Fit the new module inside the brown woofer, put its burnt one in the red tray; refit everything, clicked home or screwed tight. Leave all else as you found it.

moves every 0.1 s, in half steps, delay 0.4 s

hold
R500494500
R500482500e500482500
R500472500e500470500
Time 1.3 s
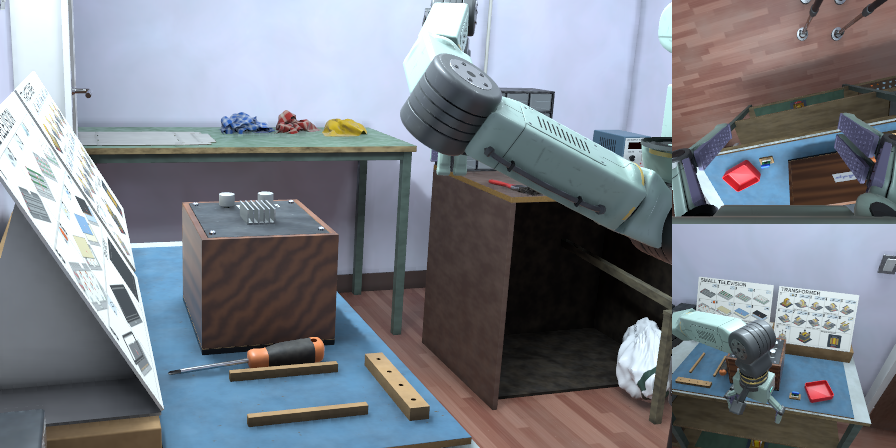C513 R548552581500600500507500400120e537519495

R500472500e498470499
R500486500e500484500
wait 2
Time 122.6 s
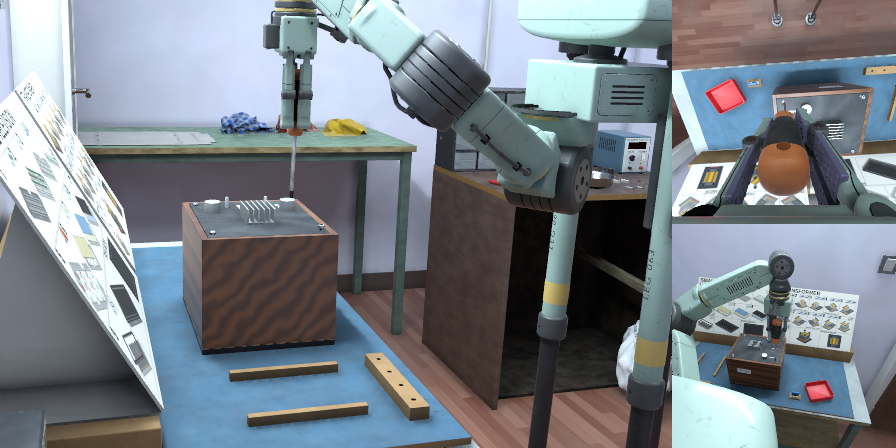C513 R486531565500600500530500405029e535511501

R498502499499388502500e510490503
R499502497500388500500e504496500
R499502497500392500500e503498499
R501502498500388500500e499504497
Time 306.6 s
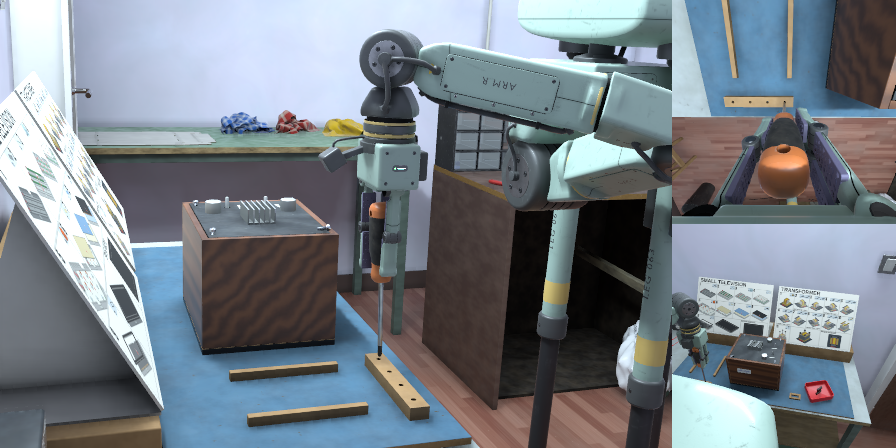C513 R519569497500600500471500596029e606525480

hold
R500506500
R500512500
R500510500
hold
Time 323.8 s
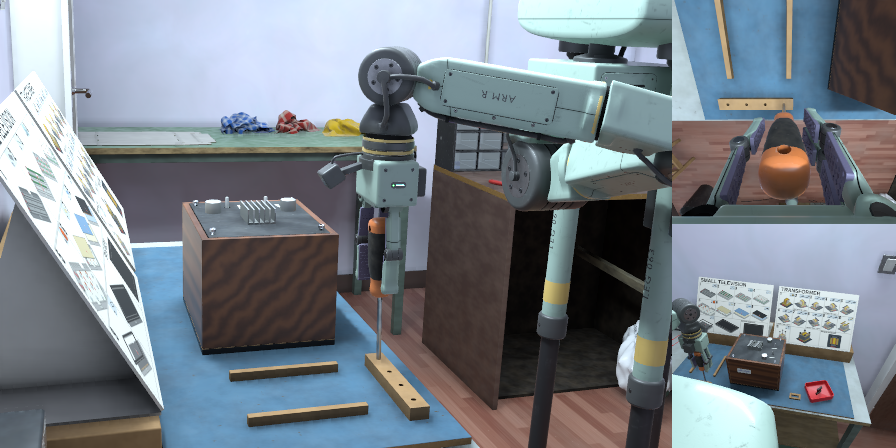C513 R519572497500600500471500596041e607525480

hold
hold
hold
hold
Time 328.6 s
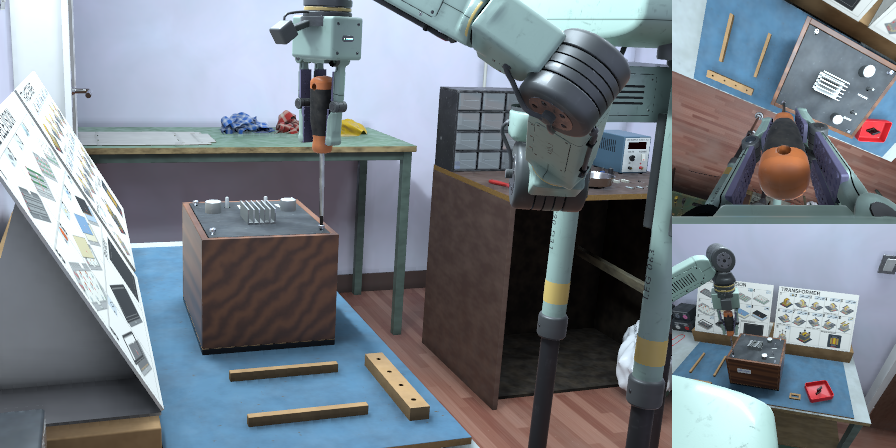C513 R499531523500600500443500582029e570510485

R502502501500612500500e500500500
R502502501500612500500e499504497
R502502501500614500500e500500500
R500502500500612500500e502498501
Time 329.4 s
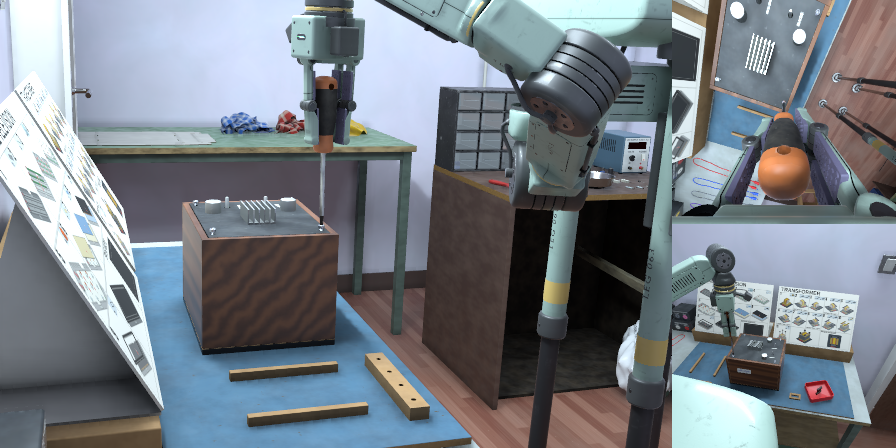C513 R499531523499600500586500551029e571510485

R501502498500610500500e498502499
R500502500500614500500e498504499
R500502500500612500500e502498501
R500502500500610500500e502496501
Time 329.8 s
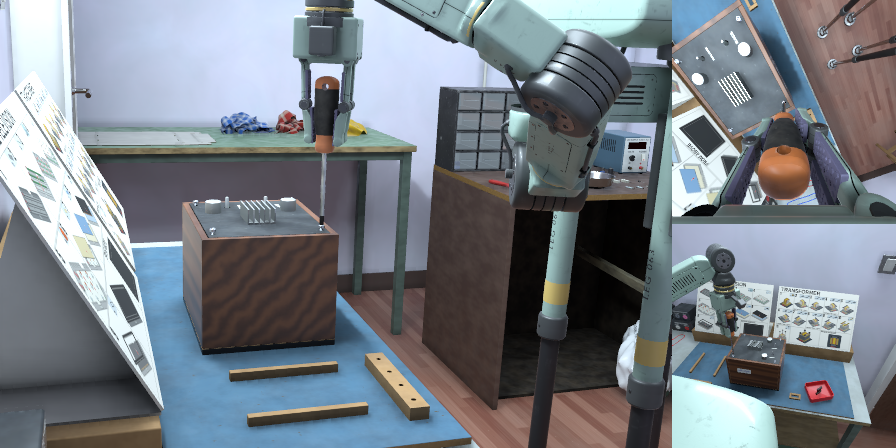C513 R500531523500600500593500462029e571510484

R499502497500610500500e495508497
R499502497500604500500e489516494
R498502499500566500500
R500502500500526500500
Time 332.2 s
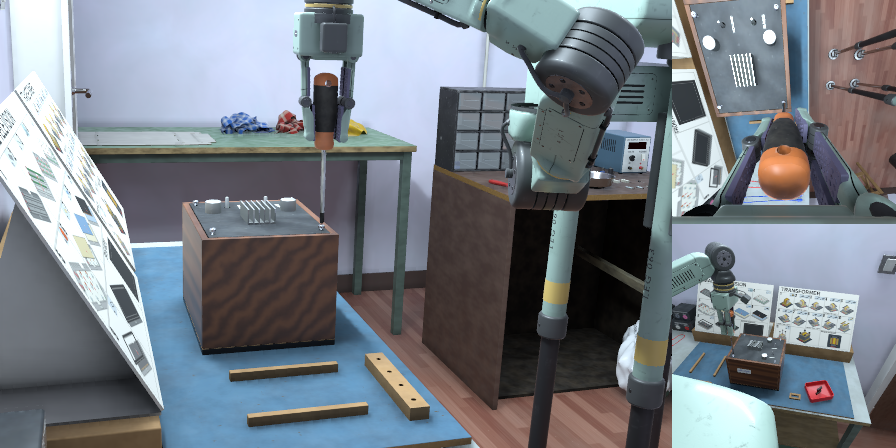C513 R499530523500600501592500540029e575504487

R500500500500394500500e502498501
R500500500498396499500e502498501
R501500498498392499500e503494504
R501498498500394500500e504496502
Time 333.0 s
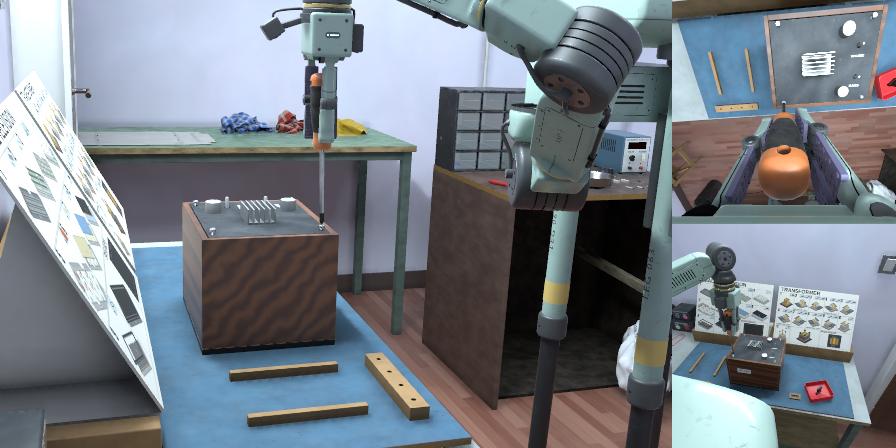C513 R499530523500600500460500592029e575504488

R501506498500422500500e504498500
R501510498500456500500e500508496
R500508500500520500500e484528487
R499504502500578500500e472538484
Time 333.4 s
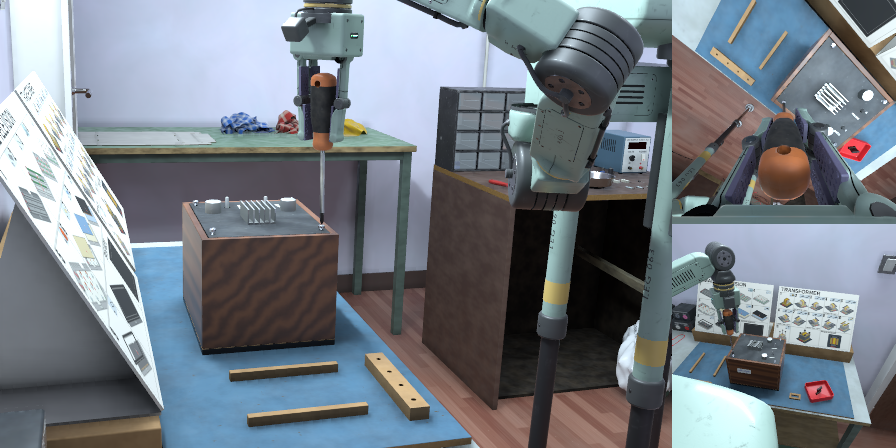C513 R499530522500600500407500538029e574504487

R499502502500606500500e479526489
R499502502500612500500e489514494
R499502502500614500500e495508497
R499502502500612500500e496504498
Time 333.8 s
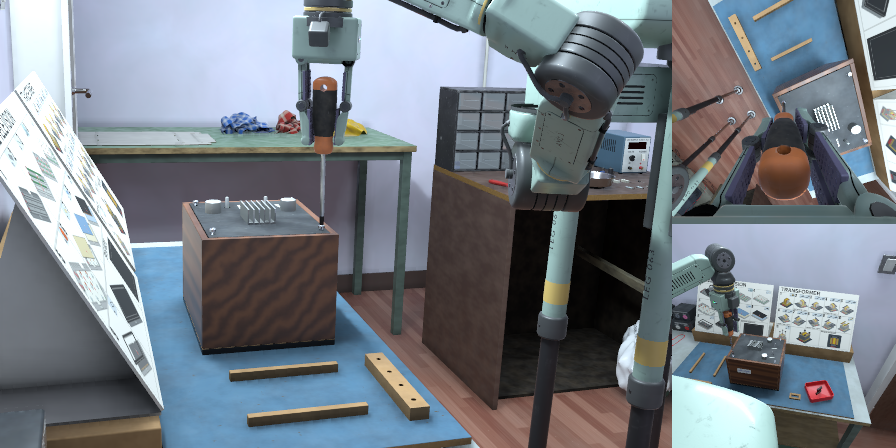C513 R499531522500600500402500519029e574507486

R500502500500612500500e502498501
R500502500500610500500e504496500
R500502500500610500500e500500500
R500502500500608500500e498502499
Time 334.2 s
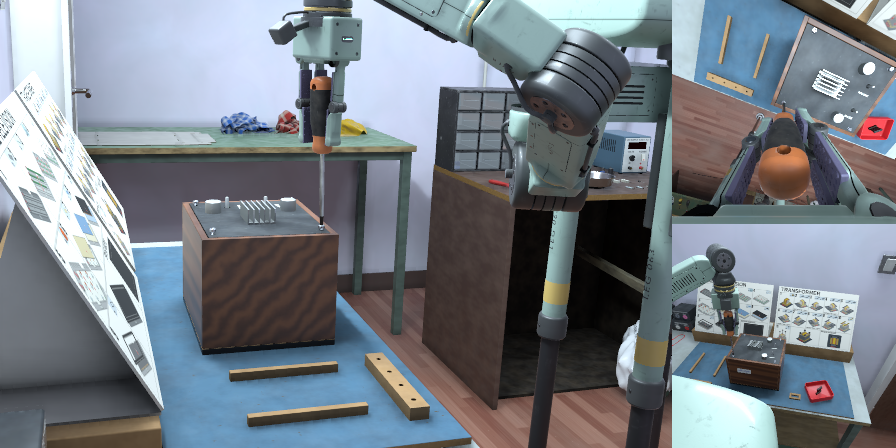C513 R499531523500600500445500584029e570510485

R500502500500612500500e502500501
R502502501500614500500e504496502
R502502501500612500500e500500500
R502502501500610500500e498502499
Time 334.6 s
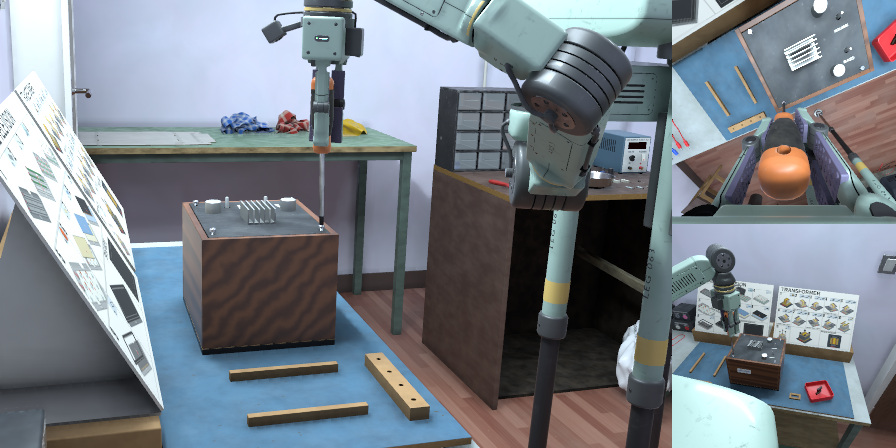C513 R499531523500600500523500597029e571510485

R500502500500612500500e500498500
R500502500500610500500e504496502
R500502500500608500500e500502500
R501502498500612500500e501504498
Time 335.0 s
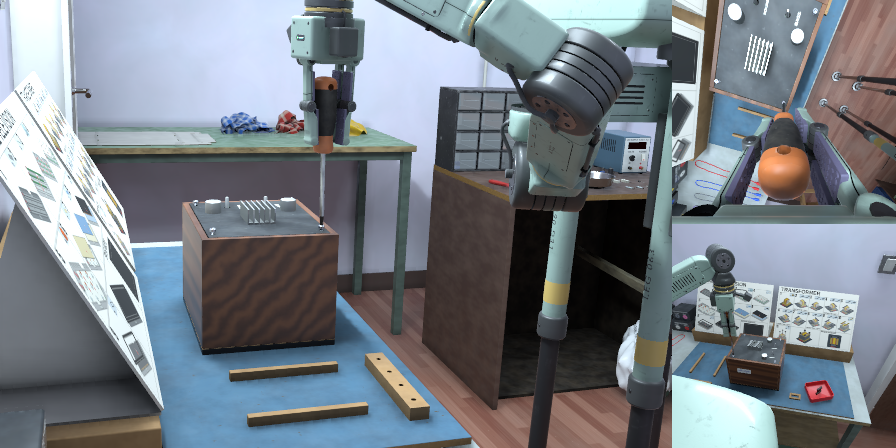C513 R499531523500600500587500549029e571510485

R501502498500612500500e503500499
R501502498500610500500e504498500
R500502500500610500500e500500500
R500502500500610500500e496504498
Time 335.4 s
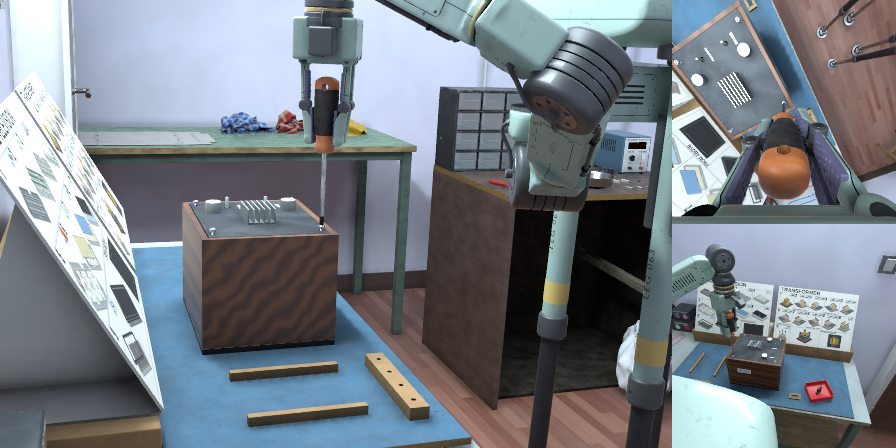C513 R500531523500600500592500461029e571510485

R500502500500612500500e488516494
R498502499500604500500e488518494
R498502499500566500500
R500502500500524500500
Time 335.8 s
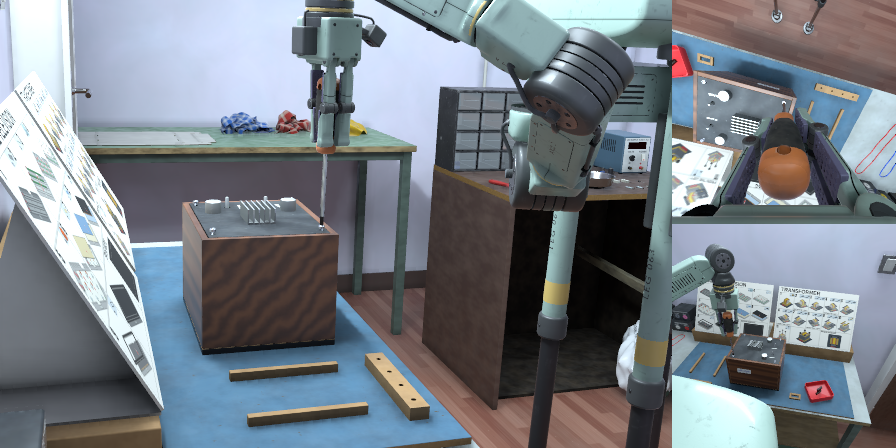C513 R500531523500600500544500410029e571510485

R500502500
hold
hold
R500496500500490500500e509488505
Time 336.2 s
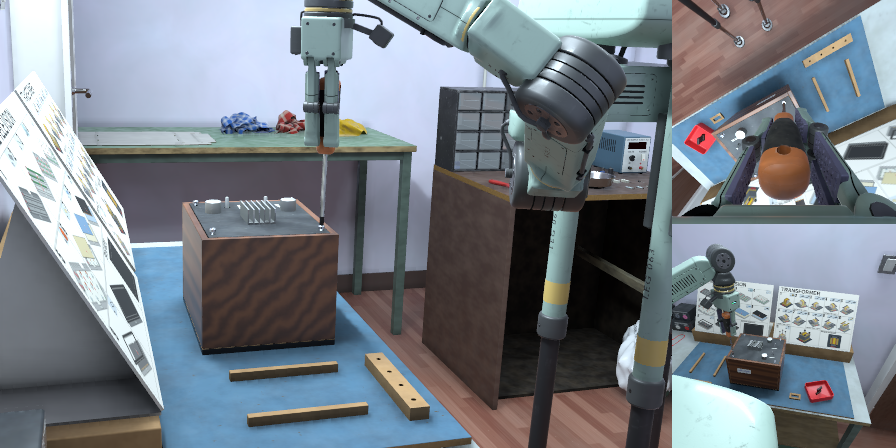C513 R500531523501600500477500403029e569513484

R500492500500476500500
R500492500500442500500
R500496500500410500500e534454517
R500498500499398502500e528464515
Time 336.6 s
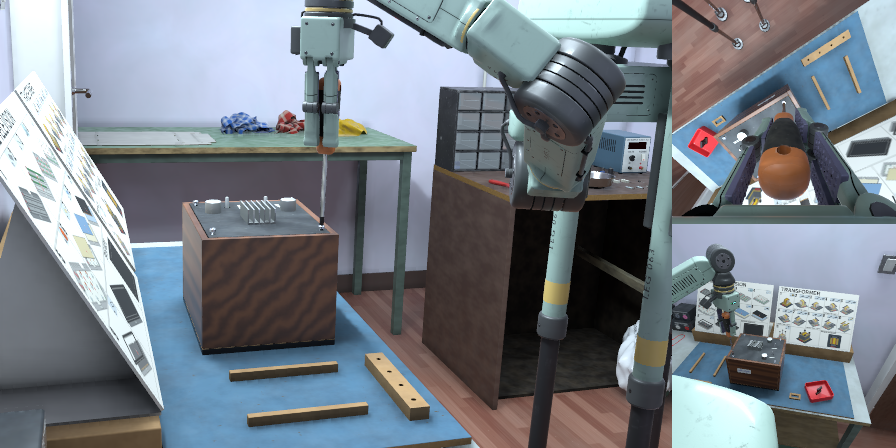C513 R500531523500600500476500403029e569513484

R501498503499396502500e516482508
R499500502502396501500e504496502
R499498502502394501500e498502499
R500498500500394500500e496506498
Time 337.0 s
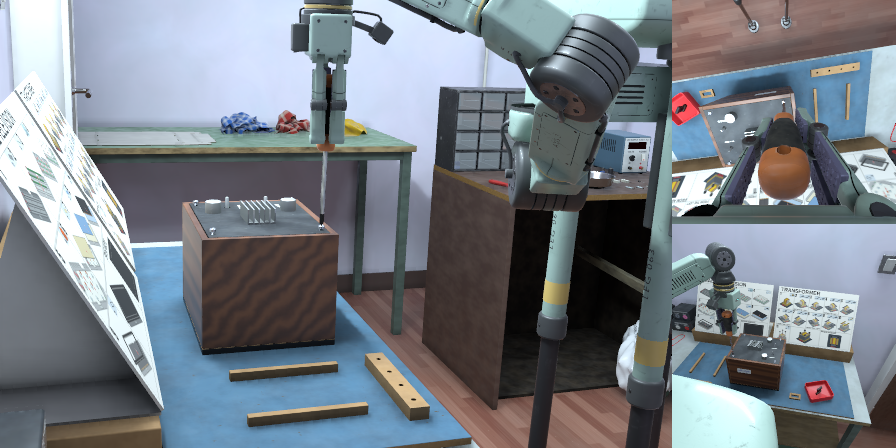C513 R500530523501600500525500403029e573506486

R500500500500394500500e497500501
R497500501500396500500e499498502
R499500502500394500500e496502498
R500500500500396500500e495504497
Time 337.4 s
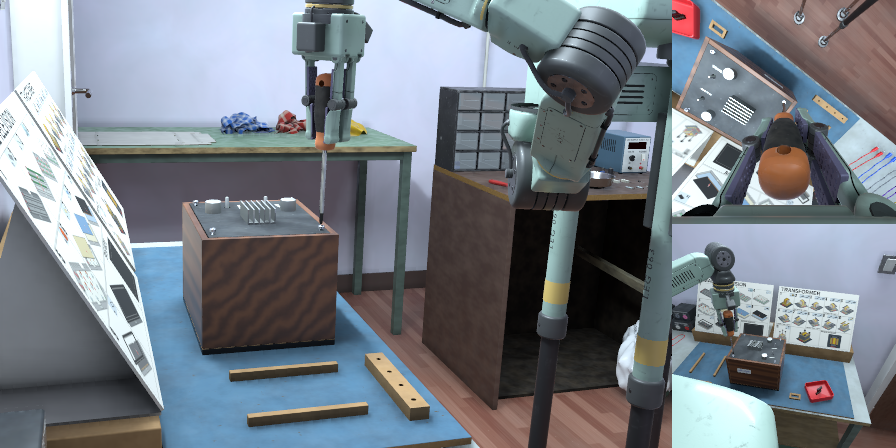C513 R500530523500600500590500457029e575505487

R498500499500394500500e500500500
R498500499500396500500e499498502
R498498499500394500500e497500501
R500498500500394500500e496504498
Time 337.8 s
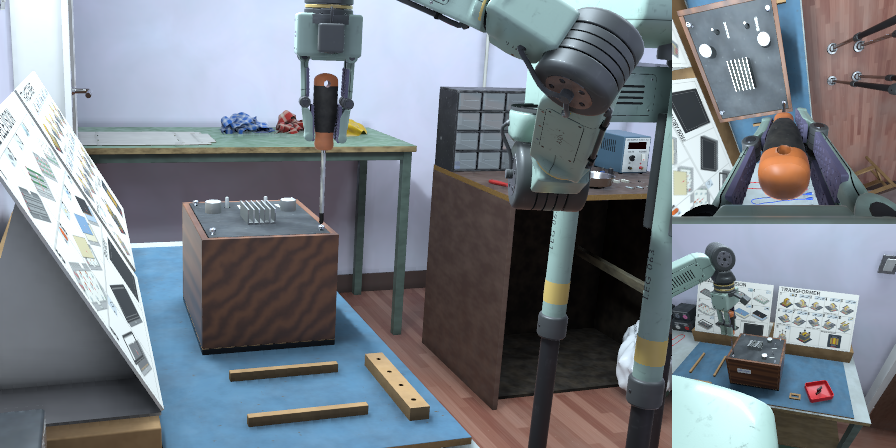C513 R499530523500600500597500523029e575505487

R500500500500392500500e503494504
R498500499500394500500e503494504
R499498497500396500500e500500500
R501500498500396500500e500500500
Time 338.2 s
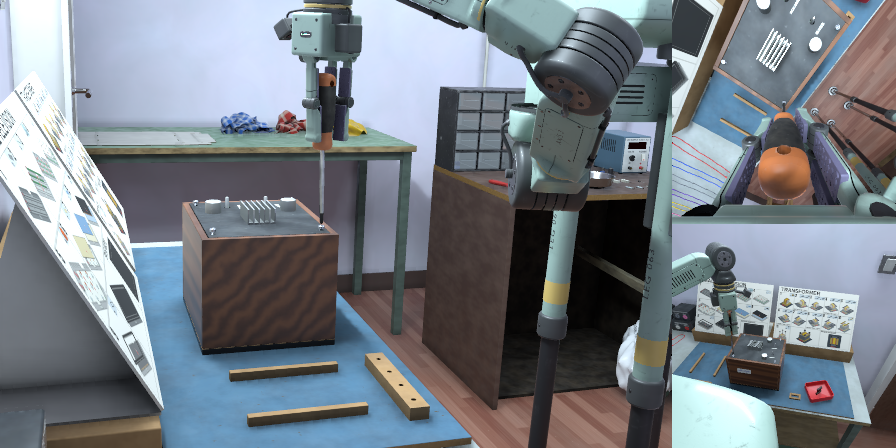C513 R499530523500600500546500589029e574505487

R501500498500394500500e502498501
R501500498500392500500e498502499
R501500498500394500500e495506497
R501500498500394500500e498502499
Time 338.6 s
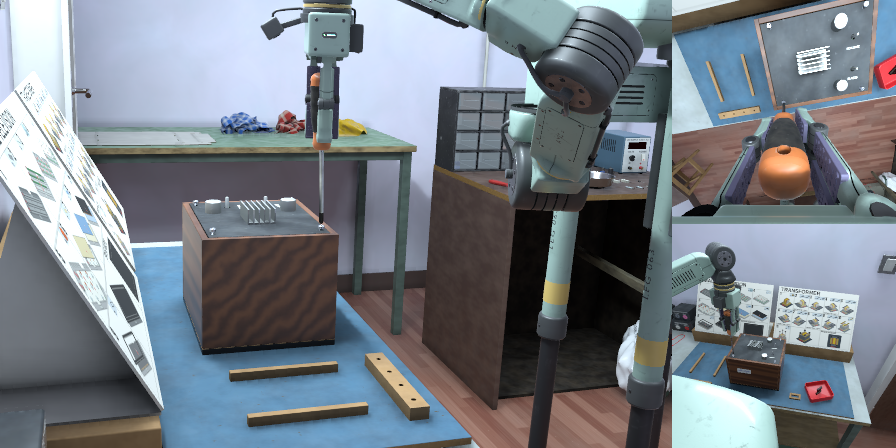C513 R499530523500600500480500598029e574504487

R500500500500400500500e500500500
R502504501500420500500e504496502
R500510500500458500500e497506496
R500508500500522500500e482528486
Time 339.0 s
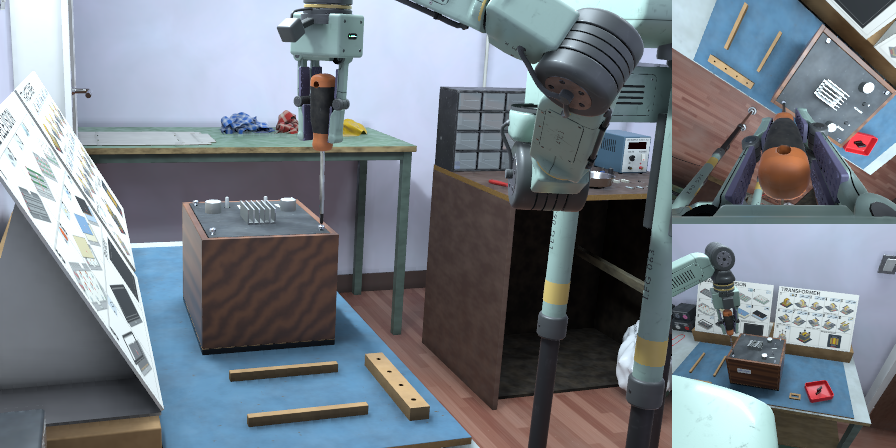C513 R499530522500600500416500555029e574505487

R499504502500580500500e472538484
R499502502500608500500e480526490
R499502502500612500500e495508497
R500502500500610500500e495508497
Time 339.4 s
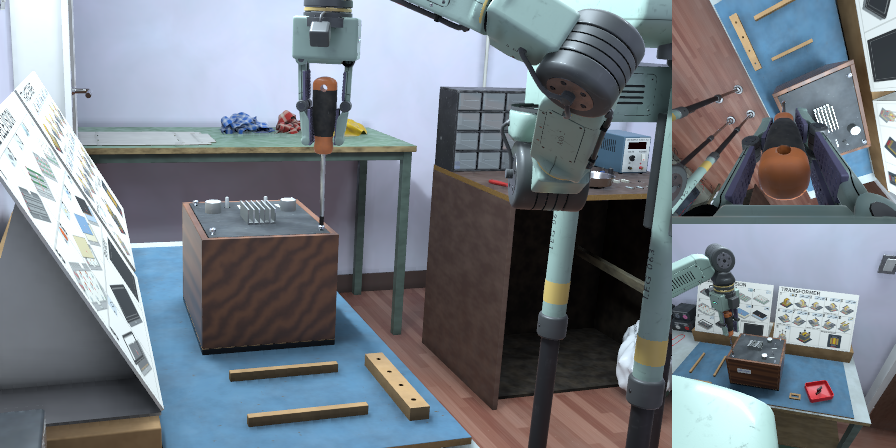C513 R499531522500600500401500513029e575505487

R500502500500612500500e493508496
R499502502501610498500e498500499
R499502502500608500500e502496501
R500502500500608500500e500500500
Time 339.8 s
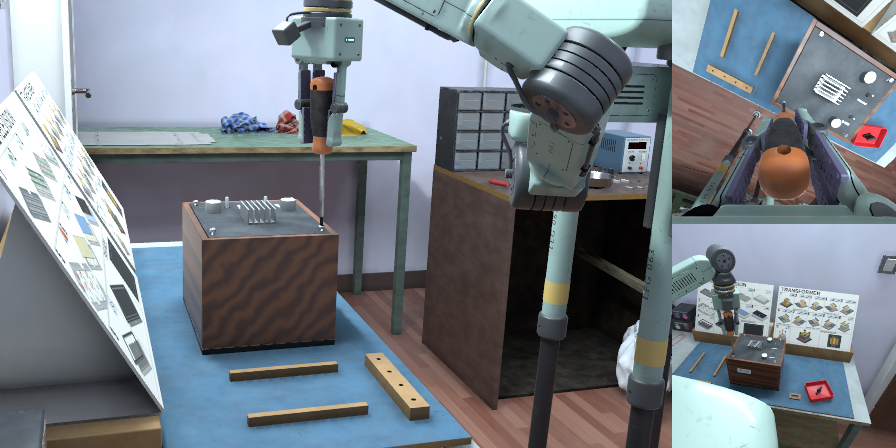C513 R499531523500600499437500578029e571510485

R500502500500612500500e500502500
R500502500500612500500e502498501
R502502501500610500500e504496502
R502502501500610500500e500502500
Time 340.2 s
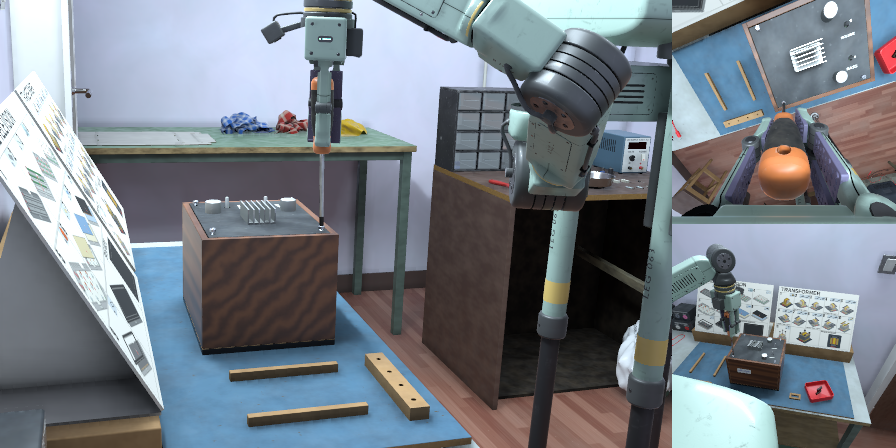C513 R499531523499600500513500599029e571510485

R502502501500612500500e498504499
R500502500500610500500e502498501
R500502500500610500500e504494502
R501502498500612500500e501502498
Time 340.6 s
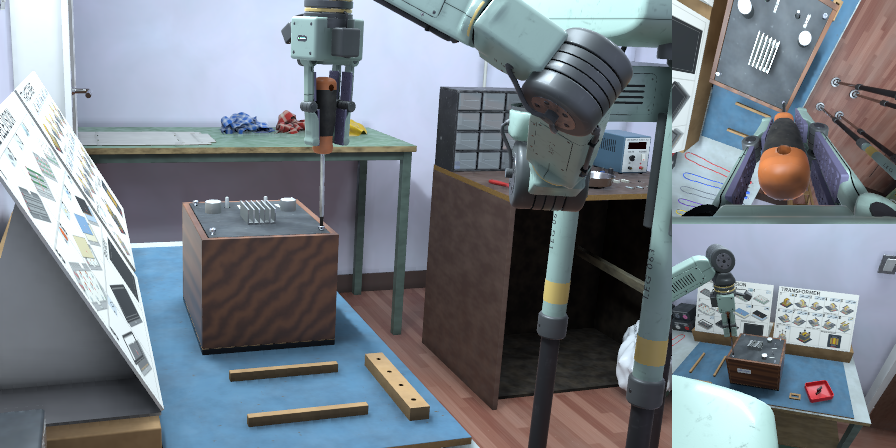C513 R499531523500600500587500549029e571511485

R501502498500612500500e499504497
R501502498500612500500e502498501
R500502500500610500500e504496502
R500502500500612500500e500502500
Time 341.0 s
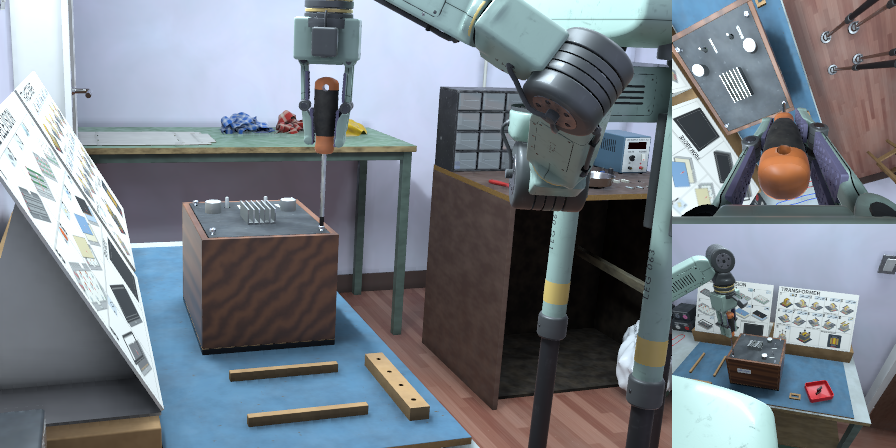C513 R500531523500600500598500480029e571510485

R500502500500610500500e496506498
R499502497500610500500e490516493
R499502497500602500500e488516494
R498502499500564500500
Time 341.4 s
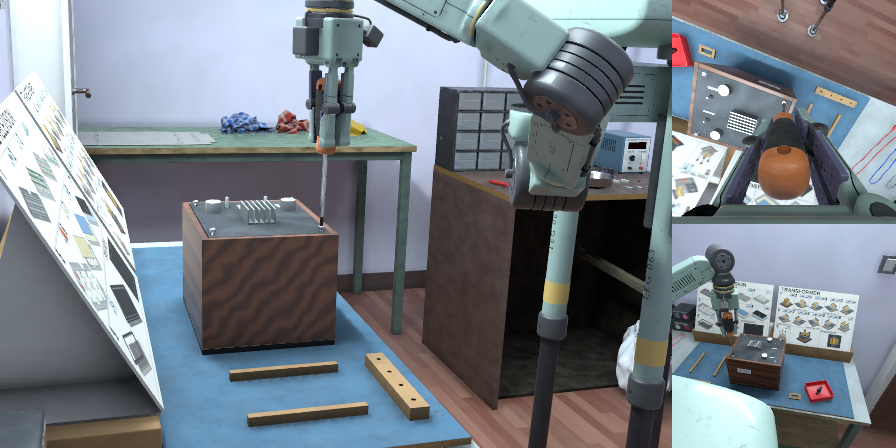C513 R500531523500600500543500410029e571510485

R500502500500526500500
hold
hold
R500496500500490500500e509488505
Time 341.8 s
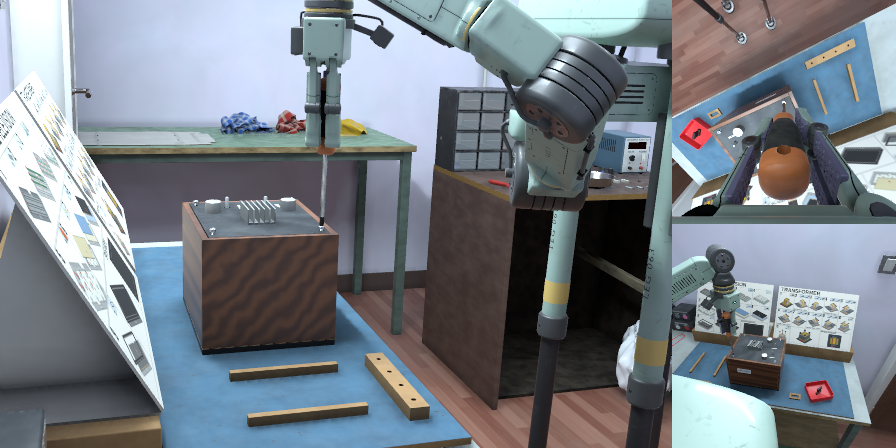C513 R500531522500600500480500402029e569512484

R500492500500474500500
R500490500500442500500
R502494501500412500500e533454519
R499498502500396500500e528462516
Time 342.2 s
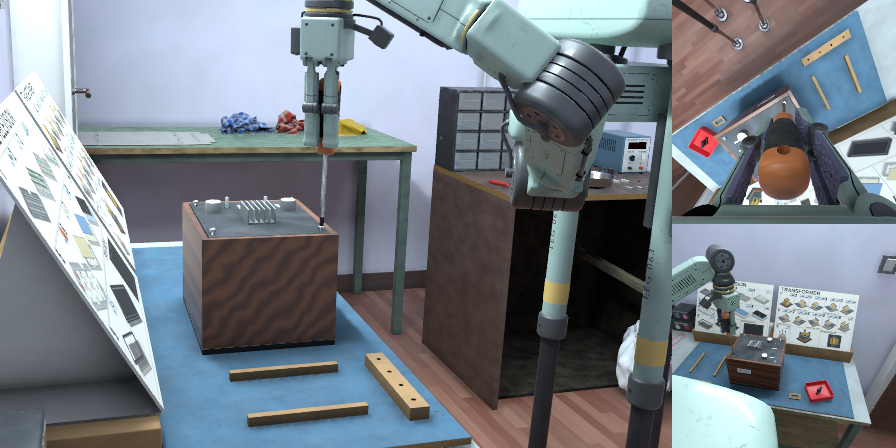C513 R500531523500600500475500403029e569513484

R499500502499396502500e514484507
R499500502499392502500e504496500
R500500500500394500500e499502497
R500498500500396500500e496504498
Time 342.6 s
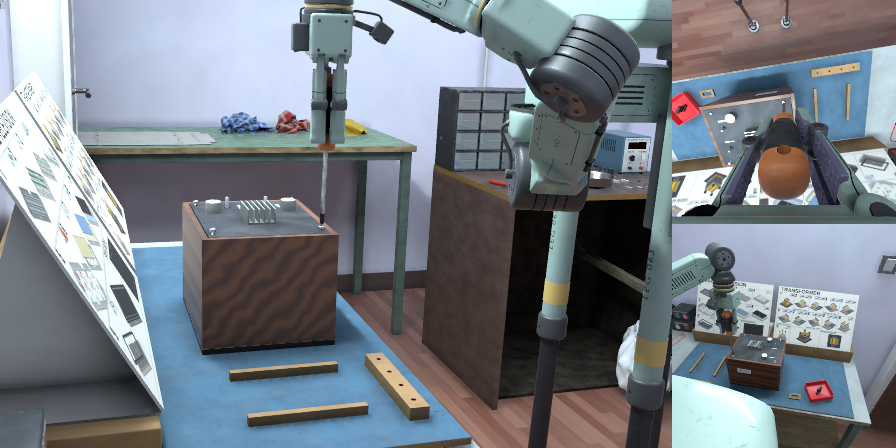C513 R500530523501600500523500403029e573506486

R499500502500394500500e500502500
R499500502500396500500e502498501
R498500499500394500500e498502499
R498500499500396500500e496504498
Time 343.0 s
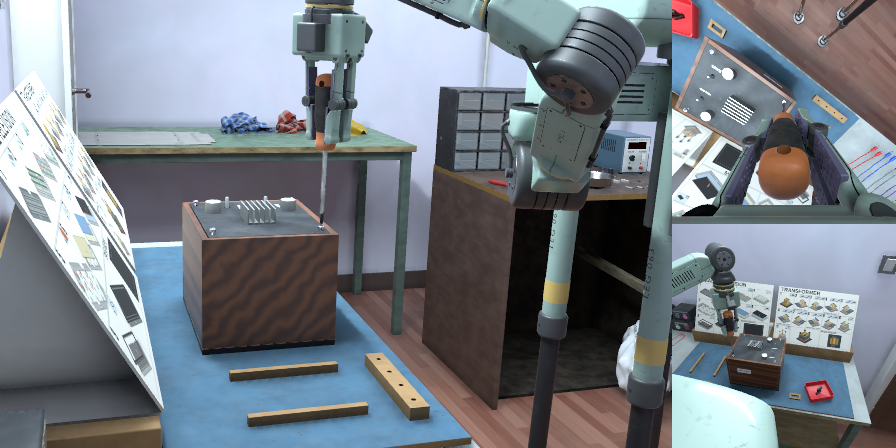C513 R500530523500600500590500456029e575505487

R498500499500392500500e498502499
R500498500500394500500e500500500
R500498500500394500500e498502499
R498500499500392500500e503494504
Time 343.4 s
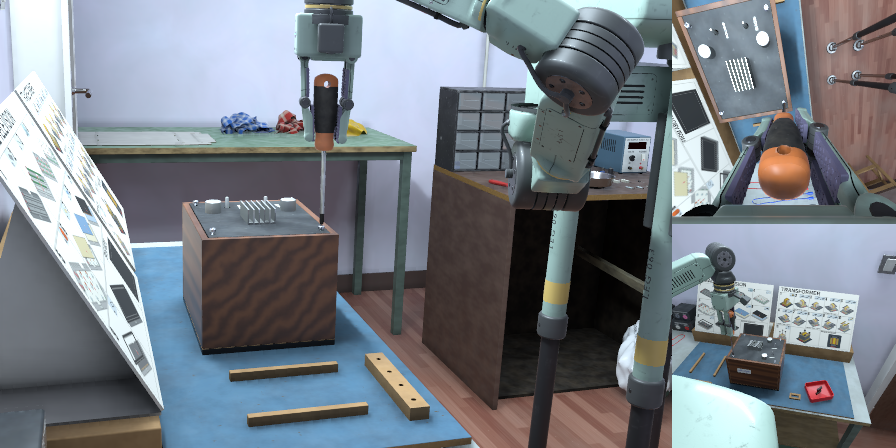C513 R499530523500600500595500531029e574505487

R498500499500394500500e504492505
R500498500500396500500e500500500
R501500498500396500500e496504498
R499500497500396500500e500500500
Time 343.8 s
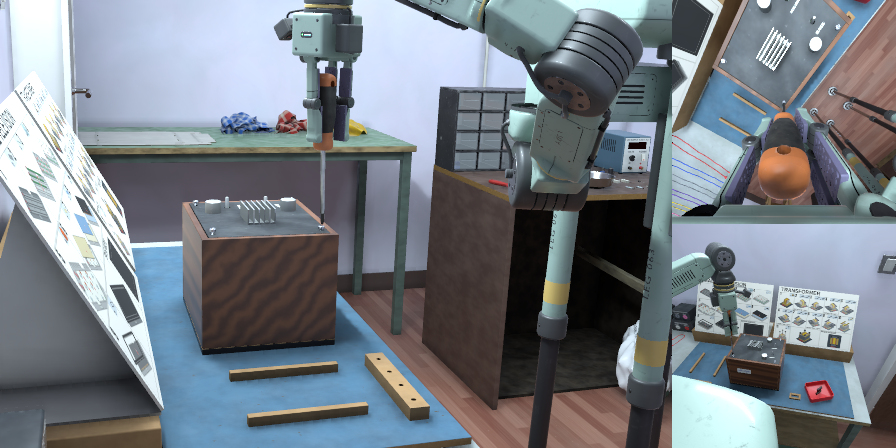C513 R499530523500600500554500584029e574505487

R501500498498394499500e500498500
R500498500498394499500e496502498
R500500500500392500500e496506498
R501500498500394500500e500502500
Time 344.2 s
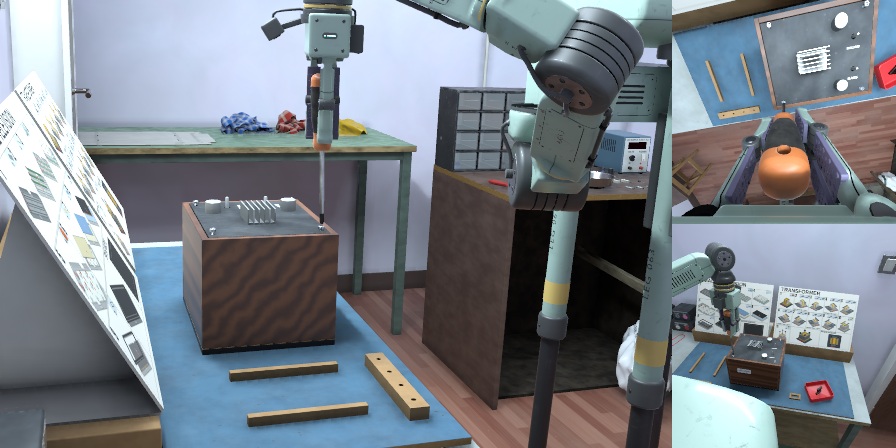C513 R499530523500600500470500595029e575504487

R501500498500398500500e503500499
R500504500500422500500
R500510500500456500500e508496502
R500508500500520500500e497512494
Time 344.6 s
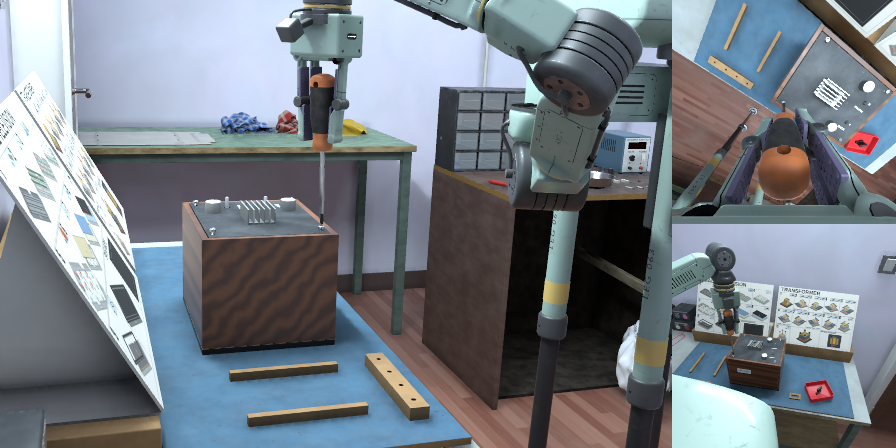C513 R499530522500600500416500555029e574505487

R500504500500578500500e482530486
R499502502500606500500
R499502502500612500500e480528487
R499502502500612500500e496508495
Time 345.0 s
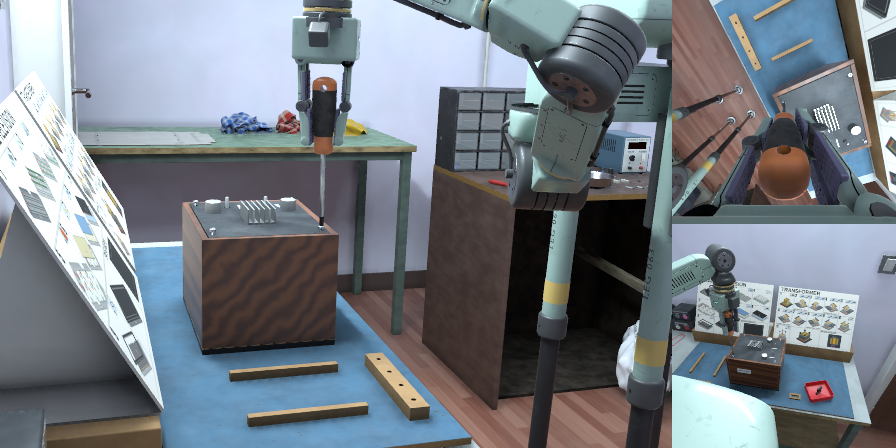C513 R499531522500600500401500513029e575504488

R500502500500612500500e501502498
R500502500500612500500e498504499
R500502500500610500500e502500501
R499502502500610500500e496506498
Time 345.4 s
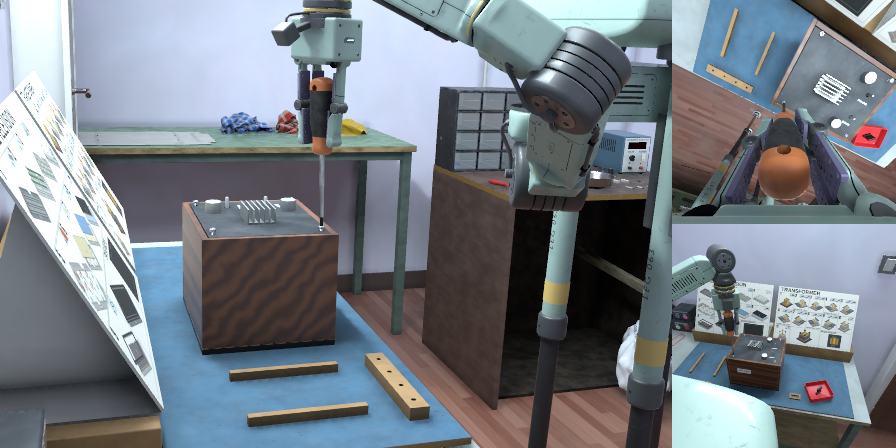C513 R499531523500600500437500578029e571510485

R501502503500610500500e495508497
R502502501500610500500e500500500
R502502501500612500500e504496500
R500502500500610500500e500500500
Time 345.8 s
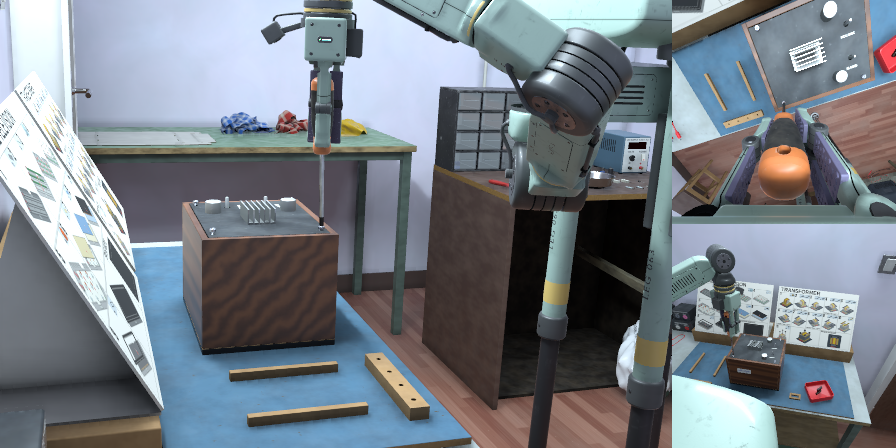C513 R499531523499600500514500599029e571510485

R500502500500610500500e498502499
R500502500500610500500e502498501
R500502500500612500500e504496502
R501502498500610500500e500502500
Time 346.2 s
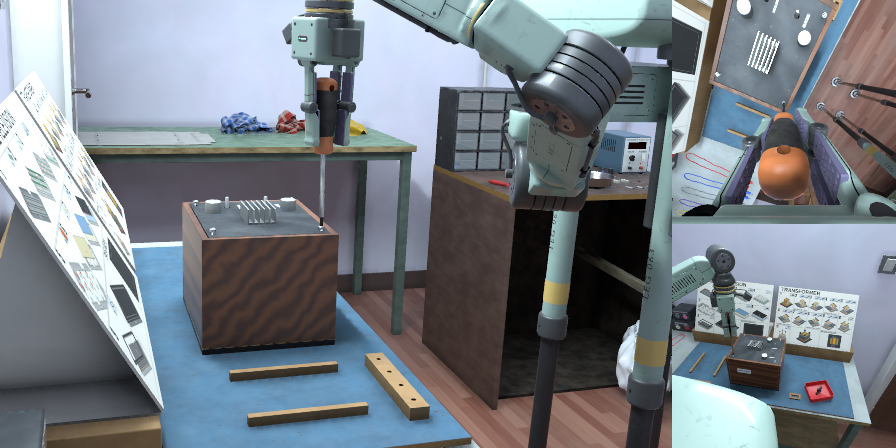C513 R499531523499600500582500557029e571511484

R501502498500612500500e499504497
R501502498500610500500e503500499
R500502500500610500500e504496502
R500502500500608500500e500500500
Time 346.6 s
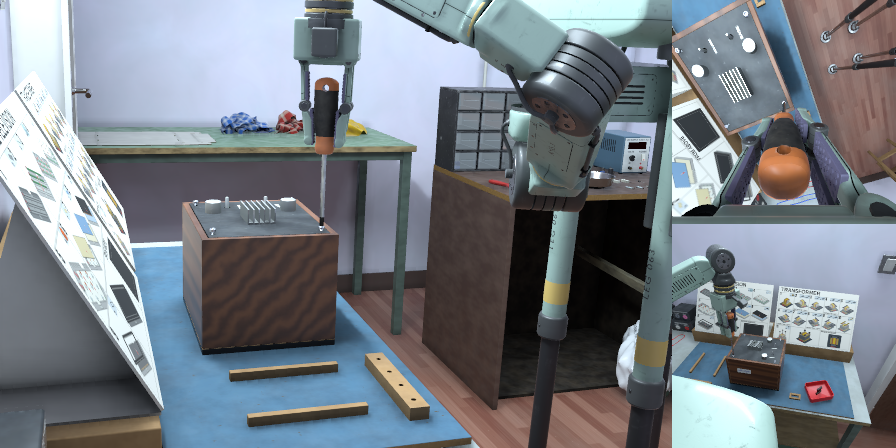C513 R500531523500600500598500479029e571510485

R500502500500612500500e499504497
R499502497500614500500e490516493
R499502497500604500500e489516494
R498502499500564500500
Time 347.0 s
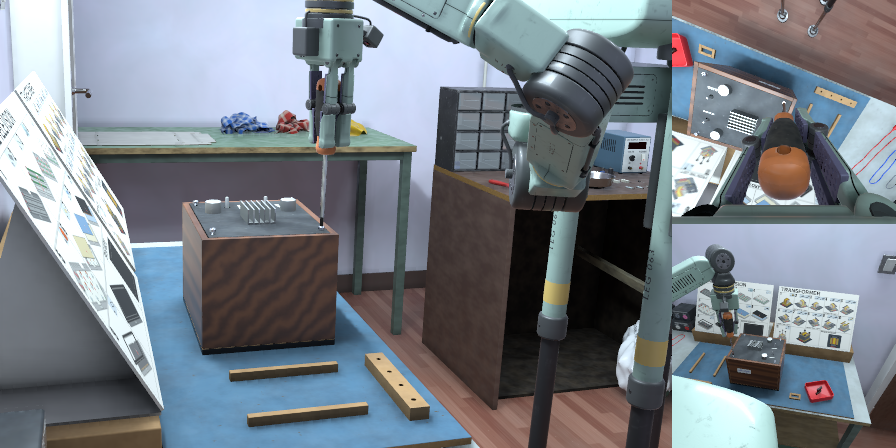C513 R500532523500600500544500410029e571511485

R500502500
hold
hold
R500496500500490500500
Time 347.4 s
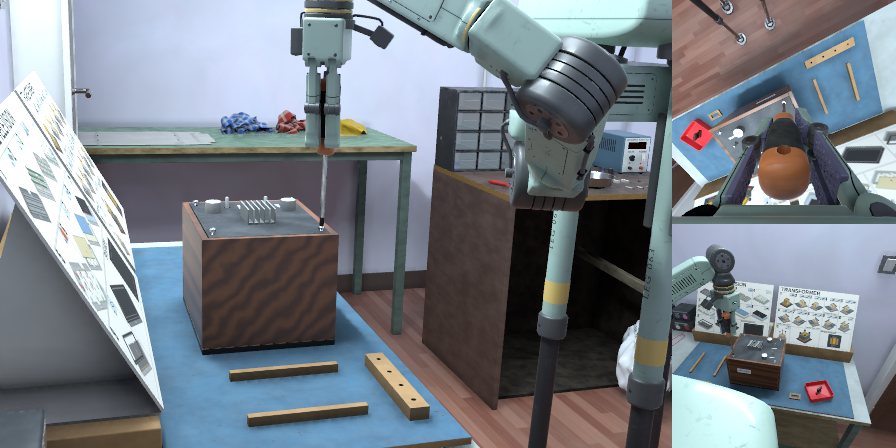C513 R500532522500600500476500403029e569513484

R500492500500474500500e512480508
R500492500500442500500e524462515
R502494501500412500500e533452519
R499498502500398500500e526464516
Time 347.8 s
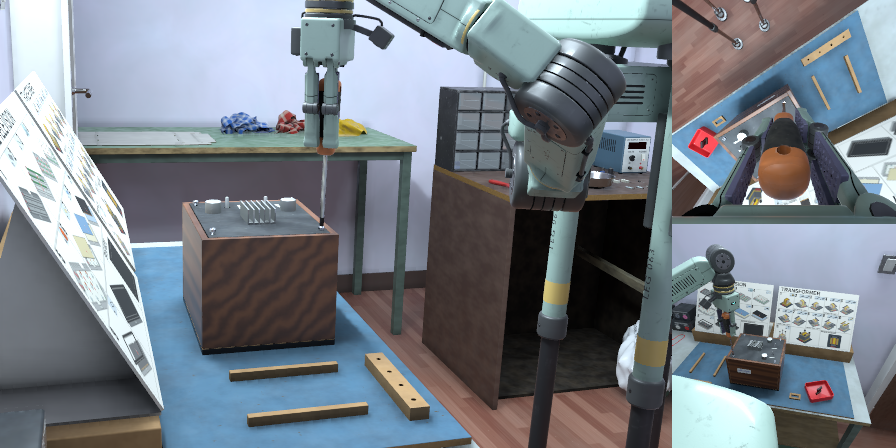C513 R500532523500600500475500403029e569513484

R499500502500394500500e514484507
R499500502499394502500e504498502
R500498500499396502500e499504497
R500498500500394500500e497504496
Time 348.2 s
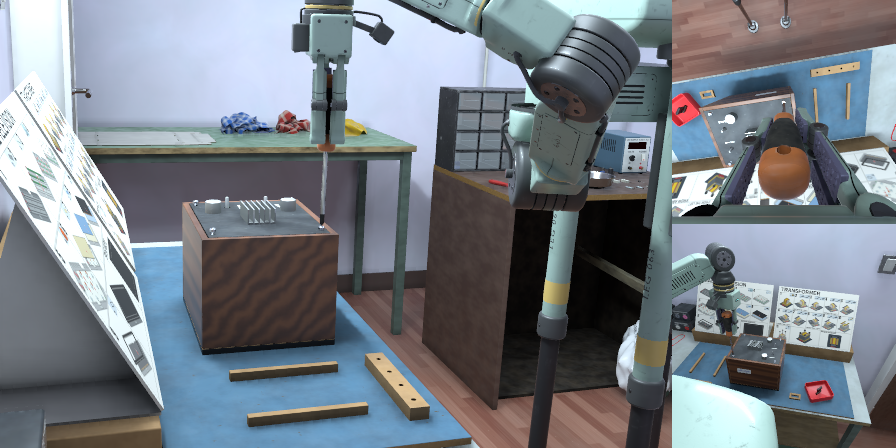C513 R500530523501600500532500405029e574505487

R499500502500394500500e500500500
R497500501500394500500e501498503
R498500499500394500500e498502499
R500498500500394500500e495504497
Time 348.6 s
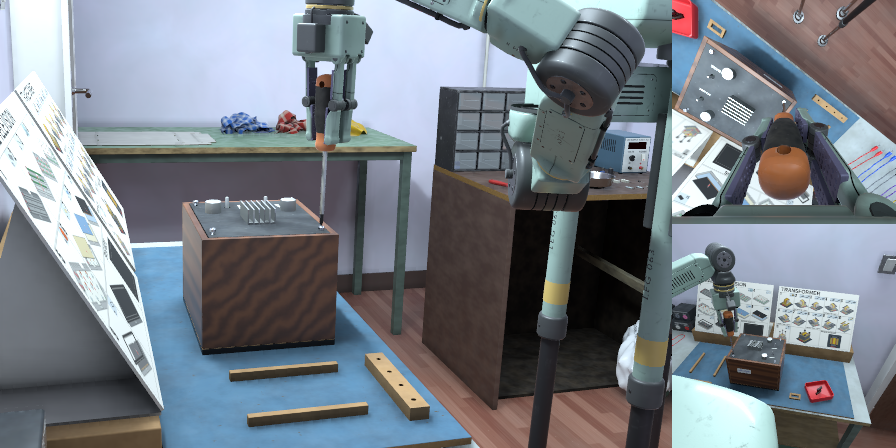C513 R500530523500600500589500455029e575505487

R500500500500392500500e504496502
R497500501500394500500e503494504
R498500499500396500500e500500500
R498500499500396500500e500500500
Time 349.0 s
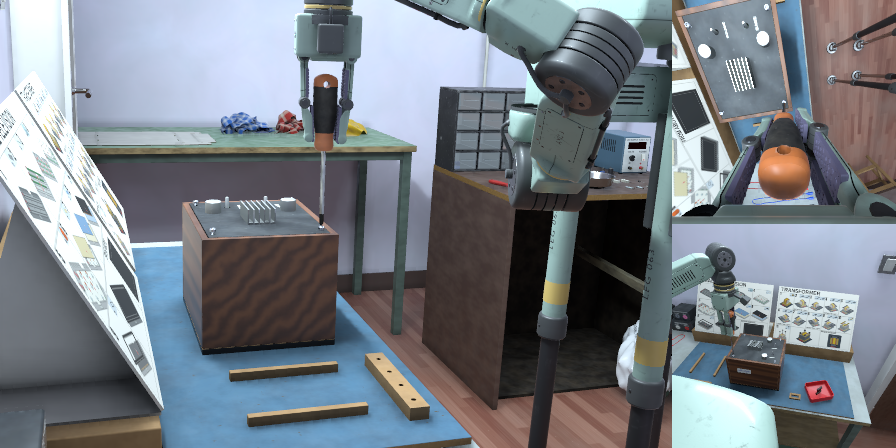C513 R499530523500600500595500531029e574505487

R501500498500396500500e502498501
R501498498500396500500e498502499
R500498500500394500500e496504498
R498500499500394500500e498502499
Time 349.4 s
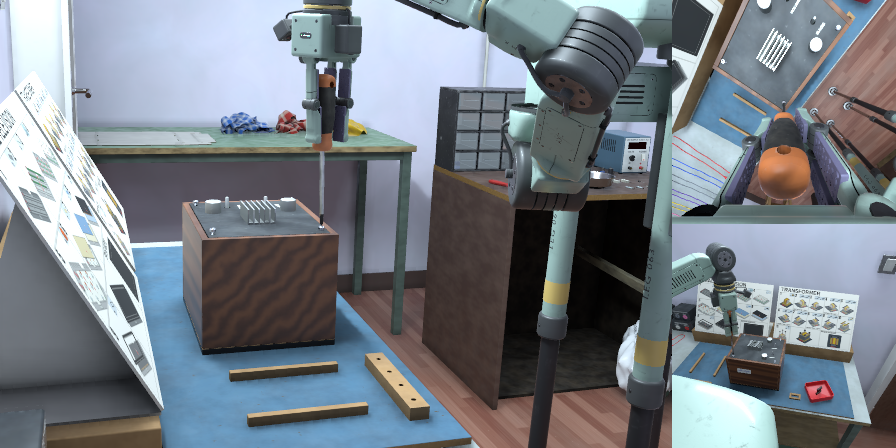C513 R499530523500600500553500585029e574504487

R501500498498392499500e500498500
R501500498498394499500e498502499
R501500498500396500500e496504498
R500500500500394500500e500502500
